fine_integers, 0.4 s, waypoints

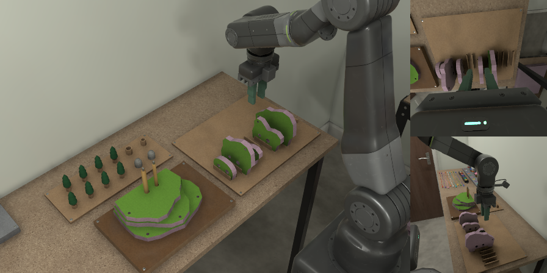R 512 -116 153, 0 0 -100, 0 -100 0, 28. Base. Camera -143 697 972, 53 -50 -68, -69 -72 -1
51171,-11587,15283,31391,59,-26,2758,0,0,0

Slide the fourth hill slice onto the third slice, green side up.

46799,-15848,13089,31452,61,30,2758,-1,4,0
